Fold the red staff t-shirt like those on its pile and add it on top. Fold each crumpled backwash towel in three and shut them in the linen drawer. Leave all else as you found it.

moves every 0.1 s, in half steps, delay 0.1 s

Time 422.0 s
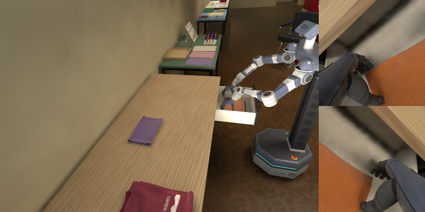C533 R656778705509600497405509529073t515503624i521591625m504591625r488591622l473593608e738706747 L637778645508600497595491471074t515498625i521409625m504409625r487409622l473411609e684706565

hold
hold
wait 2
R500496500502500504500t500495500i500505500m500505500r500505500l500504498 L500496500502500504500t500505500i500495500m500495500r500494500l499493497
R498494499502500507500 L499492502502500507500
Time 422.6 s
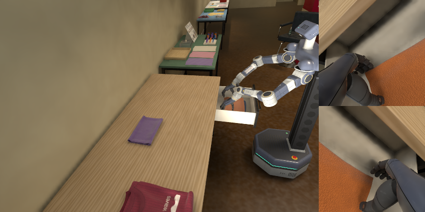C533 R656778705509600497405509529073t515503624i521591625m504591625r488591622l473593608e738706747 L638778645508600497595491471074t515498625i521409625m504409625r487409622l473411609e684706565

R498492499503500510500 L499492502503500510500
R500490500503500510500 L499490502503500510500l499495498e501498496
R501484498502500507500 L500484500502500507500e498492496
R503476500501500506500 L501476498501500506500
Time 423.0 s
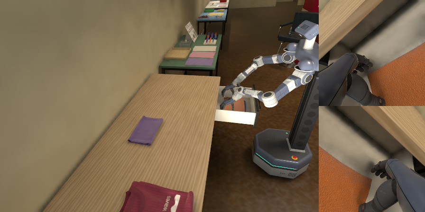C533 R655776705502600499404502529083t515498624i521596625m504596625r488596622l473594607e739706747 L637776645502600499595498470083t515503625i521404625m504404625r487403622l473407608e685706564

R502472501501500506500 L503472500502500504500
R502472501502500504500e498484506 L503470500502500504500
R501472498502500504500 L501472498501500506500
R501472498502500504500 L501474498
